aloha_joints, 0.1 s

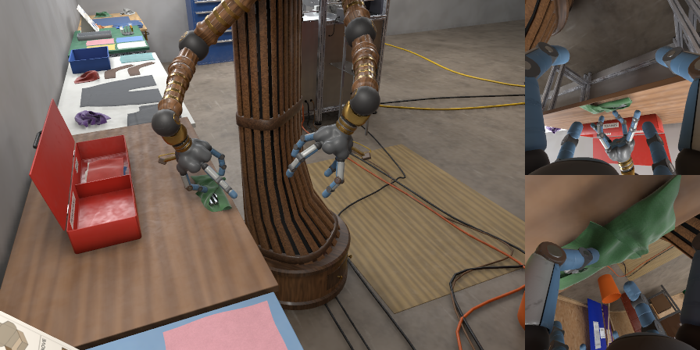R joints -9 -52 68 94 70 -93 -132, -54 -582 907, 19 43 -89, 37 81 47, 60, tips 0 -40 179, 144 0 159, 0 39 179, -146 0 157. L joints -53 51 -38 35 60 -81 -139, 272 -496 973, -49 -15 -86, 79 -50 -36, 160, tips 0 89 179, 90 0 179, 0 -90 179, -90 0 179. Torso joints 600. Base. Camera 654 -1505 1599, -42 75 -51, 88 47 -3
[-0.926, 0.887, -0.663, 0.614, 1.051, -1.413, -2.425, 0.82, 0.000, 0.089, 0.179, 0.090, 0.000, 0.179, 0.000, -0.090, 0.179, -0.090, 0.000, 0.179, -0.159, -0.915, 1.180, 1.641, 1.227, -1.626, -2.295, 0.30, 0.000, -0.040, 0.179, 0.144, 0.000, 0.159, 0.000, 0.039, 0.179, -0.146, 0.000, 0.157, 0.600, 0.000, 0.000, 0.000]

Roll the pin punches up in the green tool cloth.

[-0.926, 0.887, -0.663, 0.614, 1.051, -1.413, -2.425, 0.82, 0.000, 0.090, 0.179, 0.090, 0.000, 0.178, 0.000, -0.089, 0.178, -0.090, 0.000, 0.178, -0.161, -0.913, 1.179, 1.635, 1.226, -1.623, -2.298, 0.31, 0.000, -0.040, 0.179, 0.147, 0.000, 0.157, 0.000, 0.040, 0.179, -0.147, 0.000, 0.157, 0.600, 0.000, 0.000, 0.000]
